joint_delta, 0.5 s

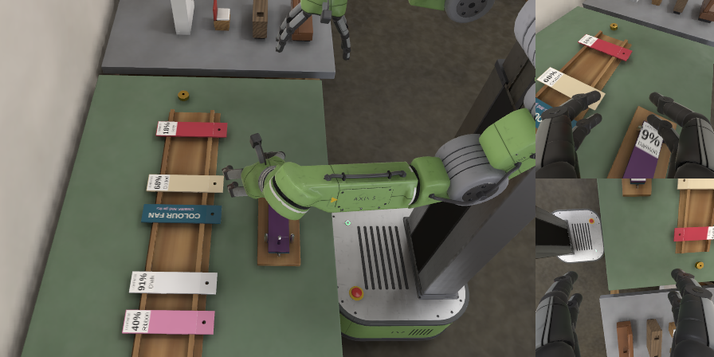R joints -2 -60 86 96 119 156 120, 344 -168 212, 10 9 -99, 99 -5 9, 126, tips 18 -74 147, 18 74 147, -18 74 147, -18 -74 147. L joints 8 -28 54 71 74 -101 48, 480 81 86, 28 -64 -72, -92 -40 1, 67, tips 18 42 146, 18 -42 147, -18 -42 146, -18 42 147. Torso joints 765. Base. Camera 476 651 931, -3 -55 -84, -100 2 3

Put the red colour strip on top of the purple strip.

R501500500500501500500500r500500500 L337503481518239790709501t500500500i500500500m500500500r500500499 B500500500
